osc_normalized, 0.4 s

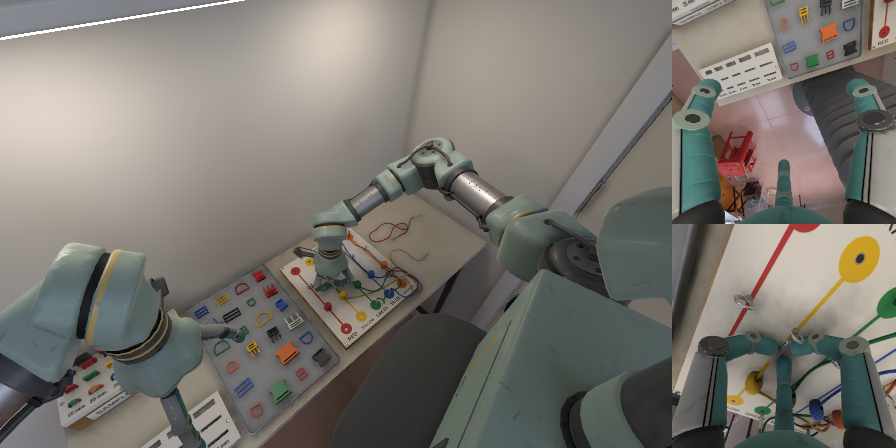R 472 -218 776, 0 1 -100, -10 -99 0, 16, tips 0 -16 132, 14 9 133, -13 8 133. L 405 171 1070, 0 0 -100, 0 -100 0, 142, tips 0 82 147, 71 -41 147, -71 -41 147. Base. Camera 159 149 1537, 43 -54 -73, -78 -62 -1

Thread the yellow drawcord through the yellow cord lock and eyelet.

[-0.105, -0.002, 0.124, -0.001, -0.003, -0.063, 0.76, 0.000, 0.000, 0.000, 0.007, -0.003, 0.001, 0.000, 0.000, 0.000, 0.000, 0.000, 0.000, 0.000, 0.000, 0.000, -1.00, 0.000, 0.000, 0.000, 0.000, 0.000, 0.000, 0.000, 0.000, 0.000, 0.000, 0.000, 0.000]
